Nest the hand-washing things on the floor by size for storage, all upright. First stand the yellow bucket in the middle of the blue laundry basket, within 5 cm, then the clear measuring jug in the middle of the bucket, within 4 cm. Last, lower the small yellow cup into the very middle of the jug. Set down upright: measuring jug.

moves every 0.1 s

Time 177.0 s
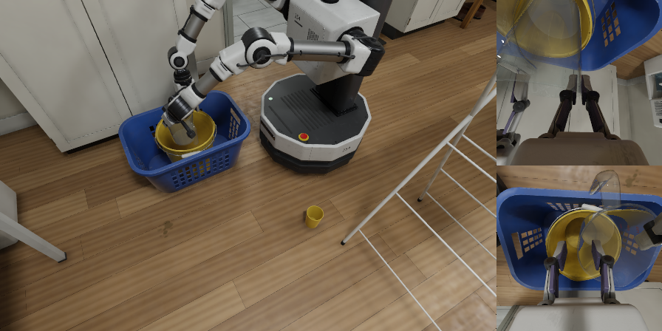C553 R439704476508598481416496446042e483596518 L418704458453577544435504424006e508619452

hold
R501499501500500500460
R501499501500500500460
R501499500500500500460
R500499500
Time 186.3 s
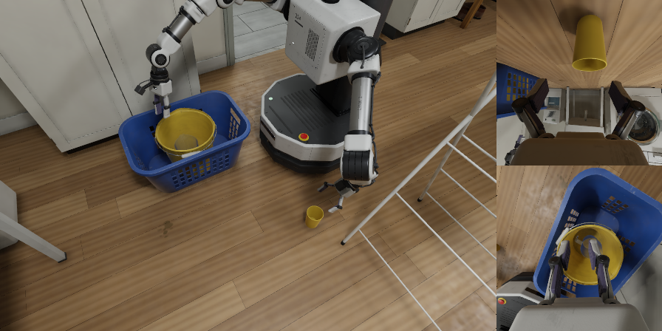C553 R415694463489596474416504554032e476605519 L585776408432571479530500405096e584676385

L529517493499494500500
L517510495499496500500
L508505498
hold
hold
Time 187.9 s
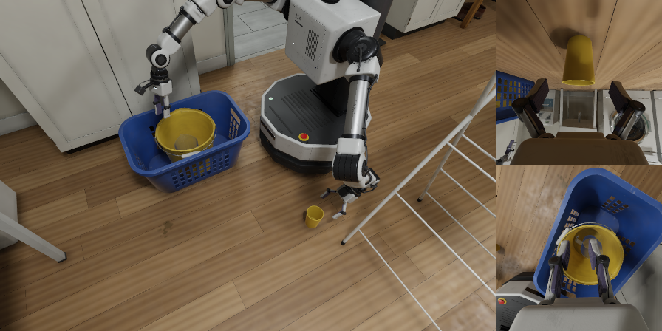C553 R415694462489596474416504554032e476605519 L587785405433570475535500406096e581687391

L479522494
L479521493
L479521493
L480521493
L483517494
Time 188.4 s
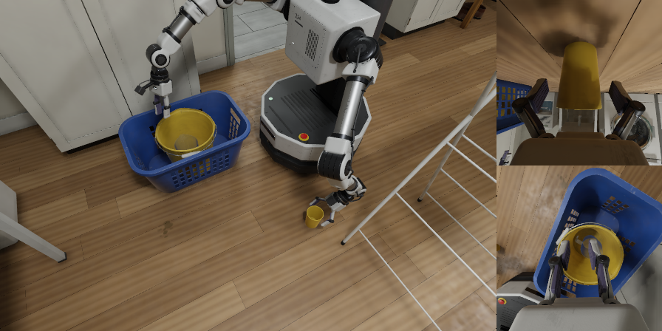C553 R415694462489596474416504554032e476605519 L576797401433570475535500406096e572693398

L487512495
L493506498
L498502499500500499500
hold
L500499500500500500460
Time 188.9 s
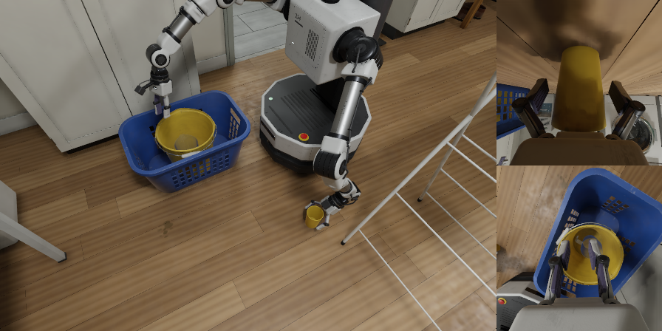C553 R415694462489596474416504554032e476605519 L573800400434571475535500406096e570695400

L500498500500500500460
L500499500500500500460
L500499500500500500460
L500499501500500500460
L500499500500500500490
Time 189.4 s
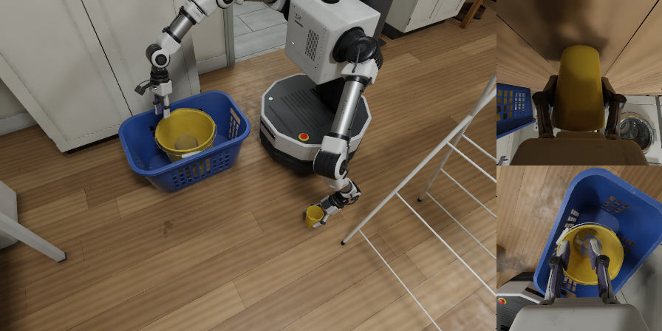C553 R415694462489596474416504554032e476605519 L573800400434571476535500406065e570695400

L500498500499500500490
L500493500499500500490
R500499501 L500486500
L500479500
L500476500
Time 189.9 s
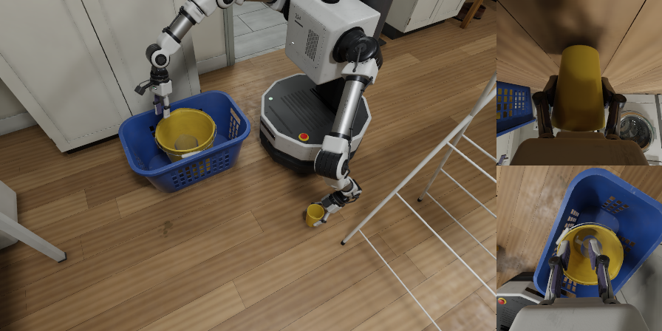C553 R415694462489596474416504554032e476605519 L573796400434571475535500406065e570691397

L500478500
L499484500
L500491500
hold
hold
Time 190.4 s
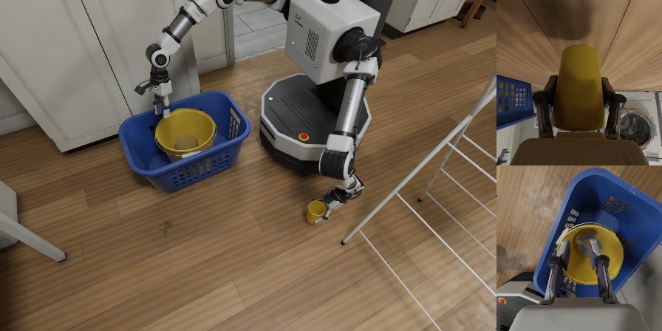C553 R415694462489596474416504554032e476605519 L573789400434571475535500406065e571685392

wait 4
L501499500
hold
hold
hold
L491493503500501500500
L481486506500503500500
L469478510500505500500
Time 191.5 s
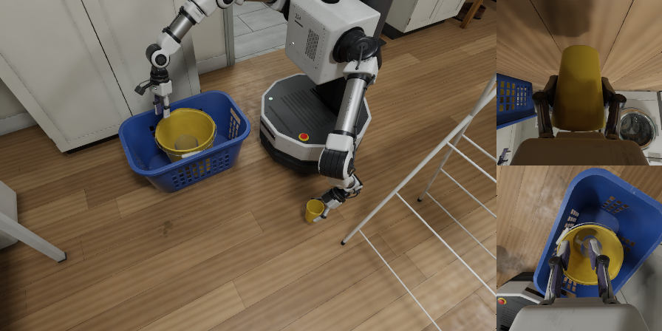C553 R415694462489596475416504554032e476605519 L569787401433571476533500406065e570682391

L462473514500507500500
L456469516500508500500
L454468516501509500500
L453468516501509501500
L453468516500509501500
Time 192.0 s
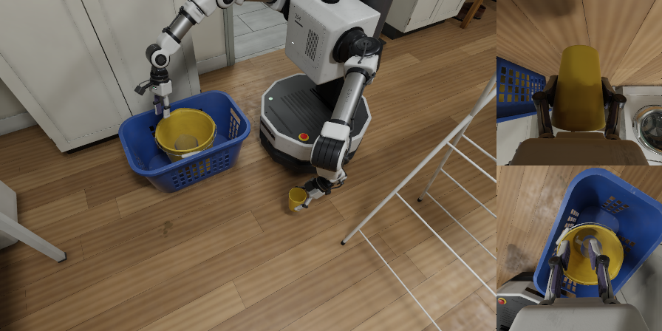C553 R415694462489596475416504554032e476605519 L550774408432571484523500403065e559665388

L454468517500508501500
L454468517500508501500
L454468516500508501500
L454467516500509500500
L455467516500509500500
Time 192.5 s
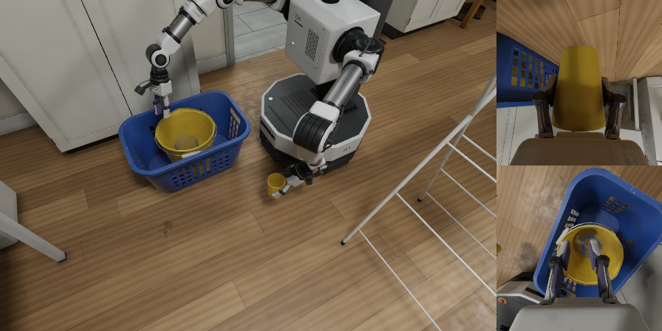C553 R415694462489596475416504554032e476605519 L525757416430571495507500400065e544646393

L455468517500508501500
L454468517501508501500
L454468517501508500500
L454467516500508500500
L455468516500508501500
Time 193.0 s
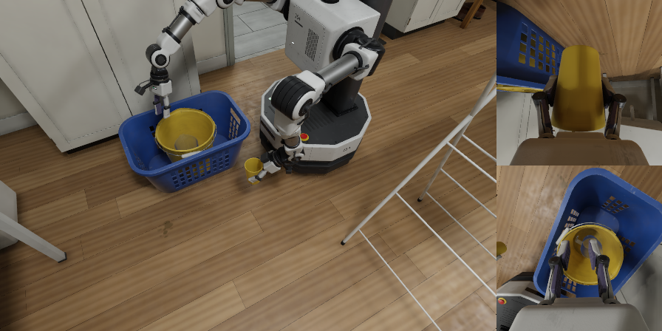C553 R415694462489596475416504554032e476605519 L504742424430571504495500400065e529625407

L455468516500509501500
L455468517500509500500
L453470517500508500500
L452472518500508501500
L451478518500508501500
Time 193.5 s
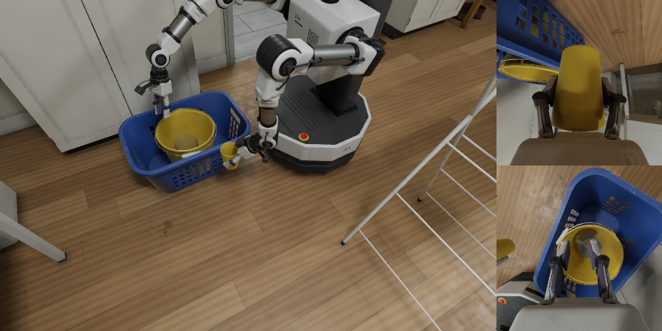C553 R415694462489596475416505554032e477605519 L478726433431571515479500402065e520609427

L449482518500509501500
L447488519500509500500
L447493519500509500500
L447498519500508501500
L447502519501508501500
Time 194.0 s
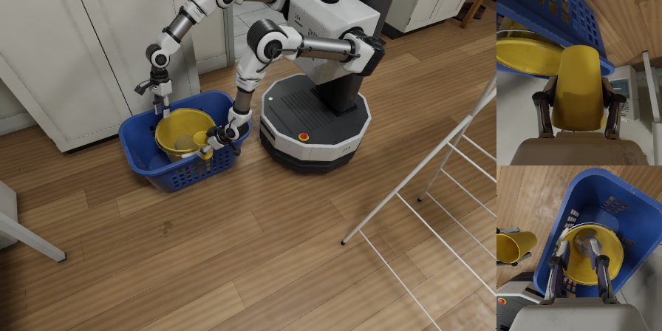C553 R415694462489596474416504554032e477605519 L451721442434571525465500406065e513609443

L447504519501508501500
L448503519500507501500
L449503518500507501500
L453503517500507501500
L464503512500505501500
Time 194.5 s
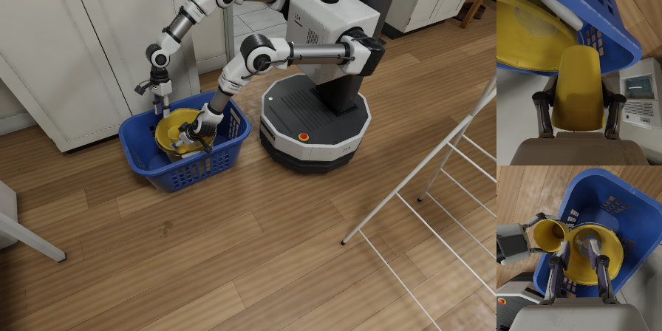C553 R415694462489596474416504554032e477605519 L424723451438571534452500412065e507624449

L475502509500503501500
L488500504
hold
L501500499
hold
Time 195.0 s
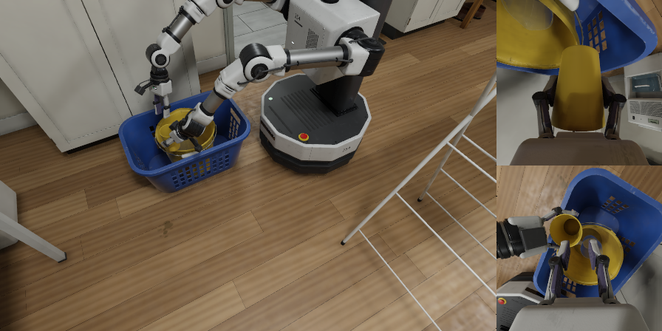C553 R415694462489596474416505554032e477605519 L417723454439571535450500413065e506631450

hold
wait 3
L502499501
hold
hold
hold
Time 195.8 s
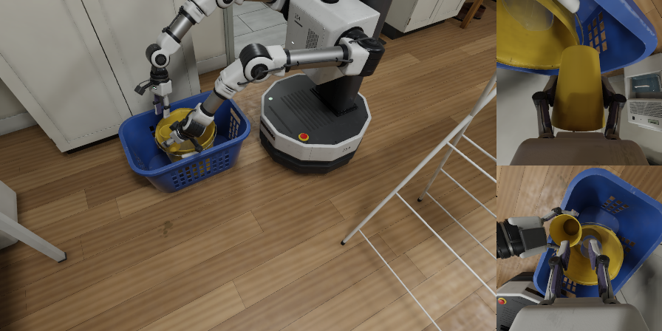C553 R415694462489596474416505554032e477605519 L418724454439571535450500413065e506631450

R500507499
R499515497 L501499500
R497523495
R496527494
R497527494
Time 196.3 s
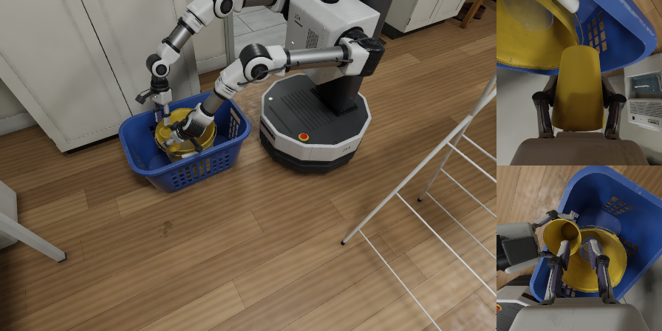C553 R413704460489596475416505554032e474613518 L418724454439571535450500413065e506631450

R498525494
R498521495
R499516496
R500507499
R501501500
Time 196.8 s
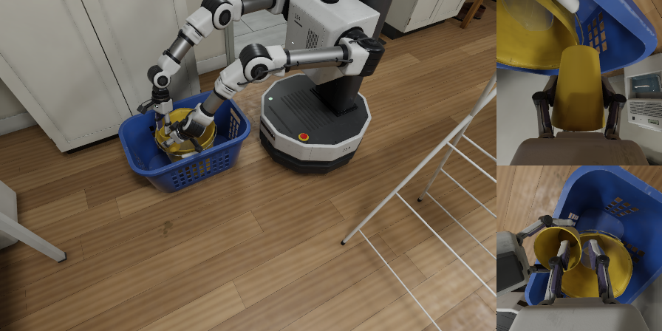C553 R412712458489596475416505554032e472623517 L418724454439571535450500413065e506631450

hold
R500499500500500501469
hold
hold
R501499501
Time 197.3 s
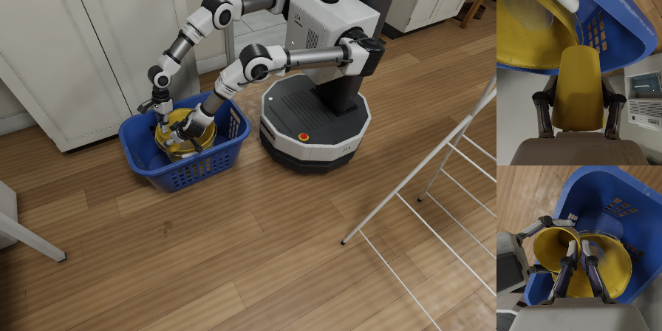C553 R412712458488596474416504554005e472623517 L418724454439571535450500413065e506631450

hold
R501499501500500500500
hold
hold
L501499500500500500530
hold
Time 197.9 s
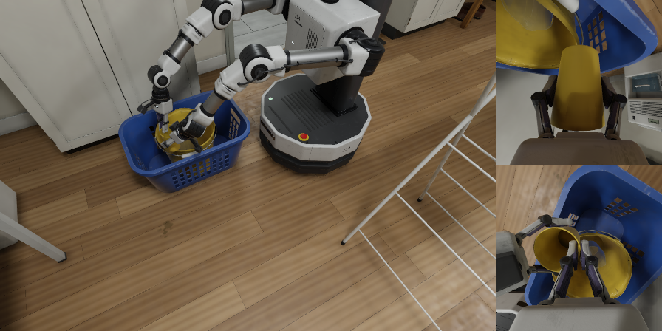C553 R412713458489596474416504554005e472623517 L417724454439570536450500414075e506631450

hold
hold
hold
hold
L505495499
L510488495
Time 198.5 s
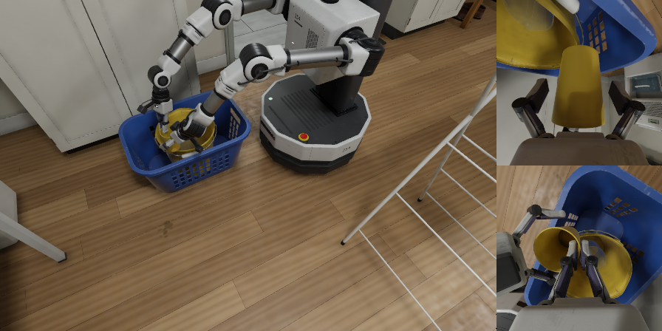C553 R412713458488596475416504554005e472623517 L419723453439571536450500414096e507630450

L517478490
L525470486
R501498506 L530466484
R502498515500500501500 L531465484
R503499528501500502500 L526470486500501499500
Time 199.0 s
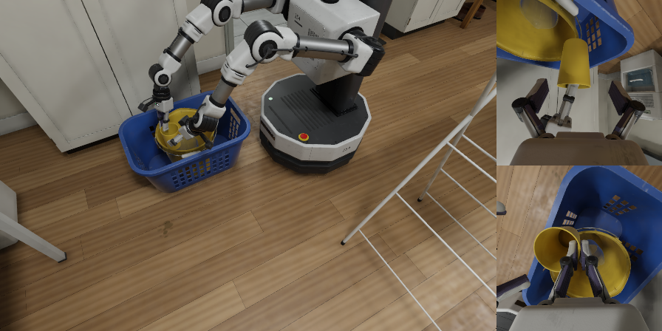C553 R412712462488596474416504554005e472620518 L431708446438570535450499413096e511611447

R504499540502500503500 L519477490
R504499550503500503500 L512486494
R505498554503500503500 L506494498
R505504553503500503500
R505513550503500503500
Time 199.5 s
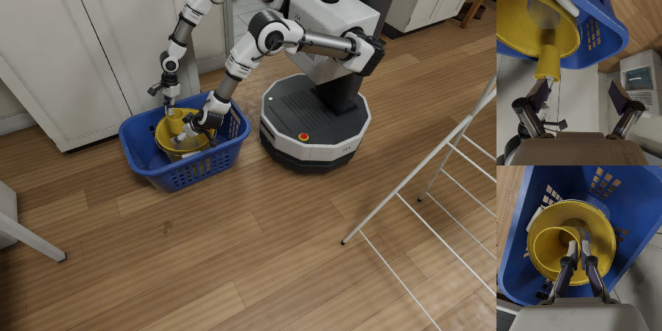C553 R414714487482596478416497554005e471604526 L435703443439571536450500414096e514604445

R504527539
R503540522
R502549509
R501549502 L501499500
R501541501500500501500
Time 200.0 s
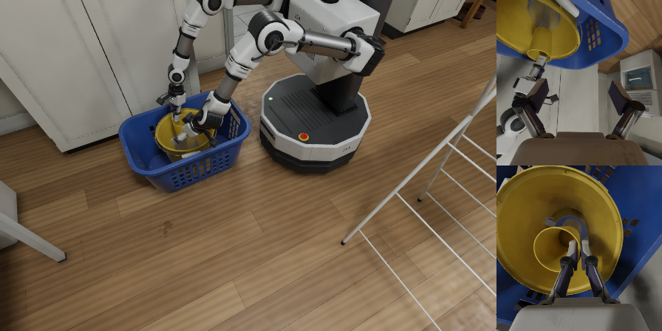C553 R415735495482596479416495554004e464616529 L435703443439571536450500414096e514604445

R500529500
R500517500
R501507500
R501501500
hold
hold
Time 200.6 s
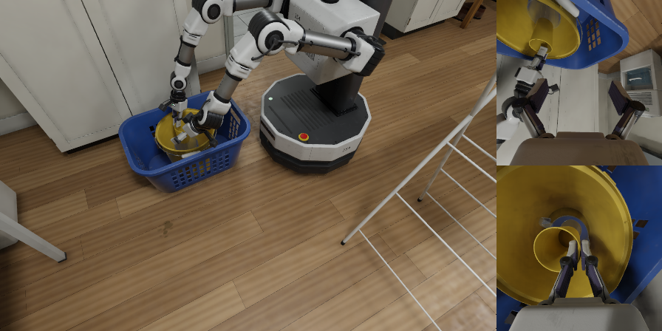C553 R415741495481596479416495554004e463623529 L435703443439571536449500414096e514603445

R501510500
R502522500
R503538501
R502548500
R502555500
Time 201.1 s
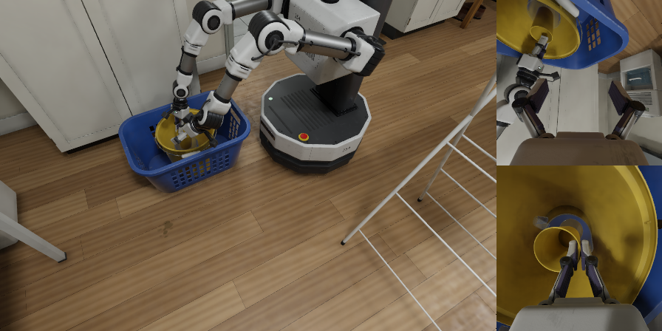C553 R415755495481596480416495554004e462636528 L435703443439571536450500414096e514603445

R501556500
R501550500
R500543500
R500531501
R499522501
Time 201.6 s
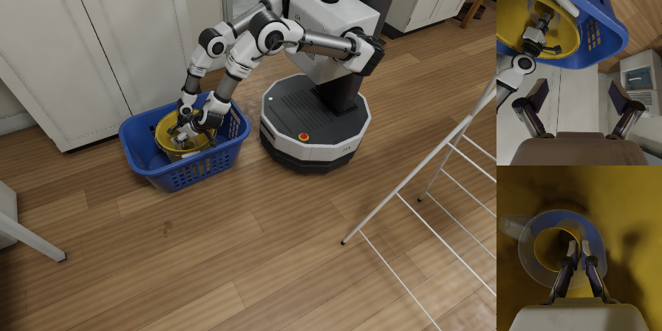C553 R416779495481596480416495554004e464662531 L435703443439571536450500414096e514603445

R498515501
R499513502
R500508501
hold
hold
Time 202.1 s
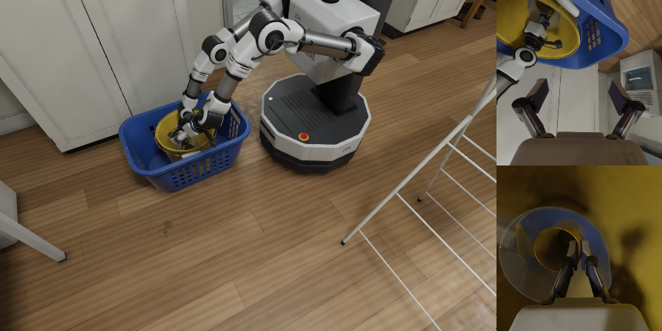C553 R415785495481596479416495554004e465670532 L435703444439571536449500414096e514603445

R501502501500500501514
R501502501500500501506
L500499501
hold
R501496500
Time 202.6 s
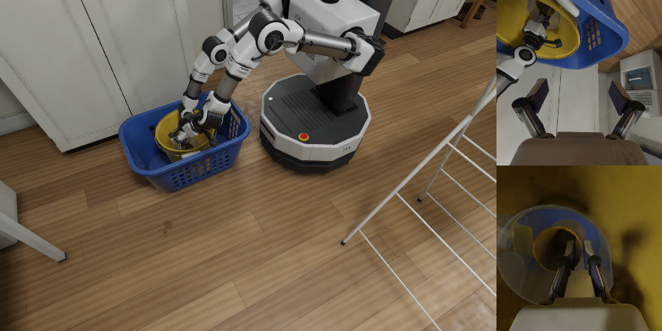C553 R415785495481596479416495554012e465670532 L435703444439571536449500414096e514604445

R501488500 L501499500
R500478500
R500469500
R501463501500500500506
R500454501
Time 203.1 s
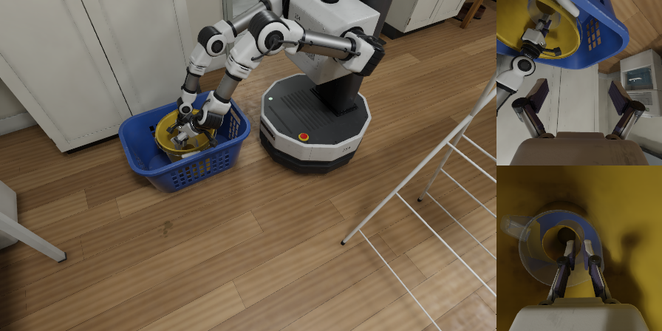C553 R415774495480596479416494554018e462656530 L435703444439571536449500414096e514604445

R500445501501500499512
R500440500
R501439500500500499514
R502439500
R501438500500500499514
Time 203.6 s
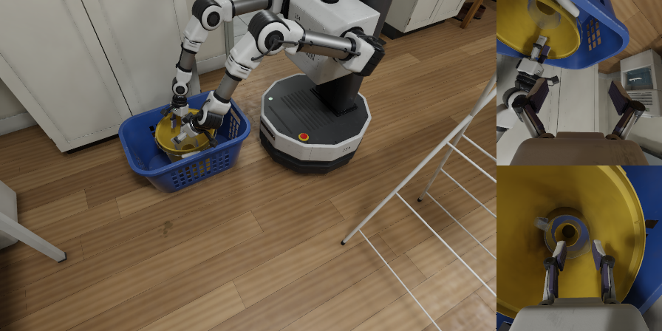C553 R415746495480596479416494554043e462627528 L435703444439571536449500414096e514604445

R501441500
R501445501500500499506
R501457501
R501469500
R501485500
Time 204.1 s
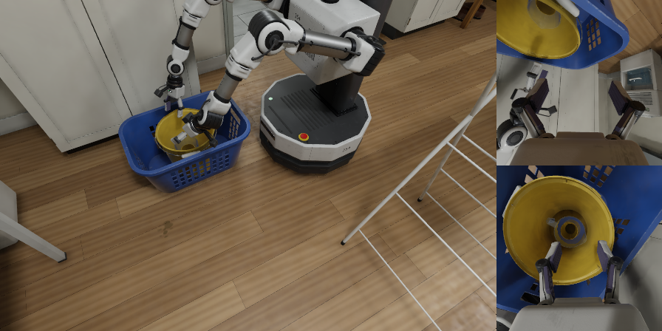C553 R415723495480596479416495554060e467607530 L435703444439571536449500414096e514604445

R501493500
hold
R500499500
hold
hold
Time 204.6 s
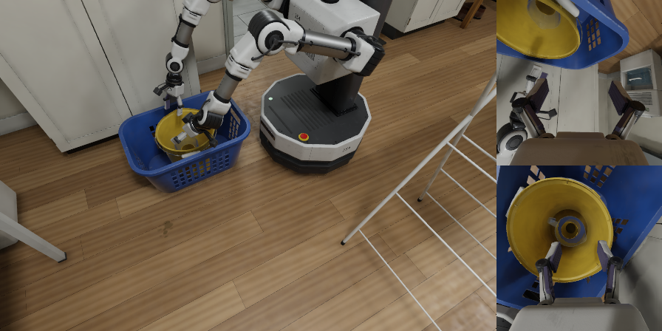C553 R415721495481596479416495554060e467605530 L435703444439571536449500414096e514603445

hold
hold
hold
hold
hold
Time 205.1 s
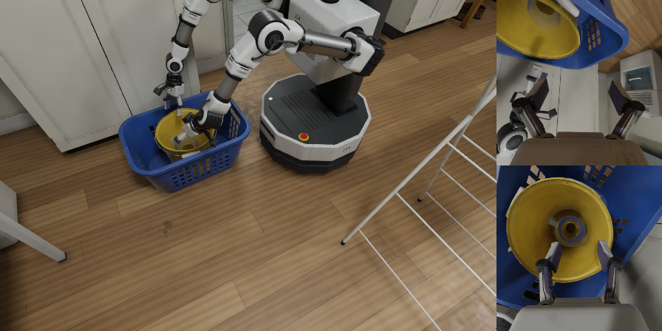C553 R415721495481596479416495554060e467605530 L435703444439571536449500414096e514603445

done
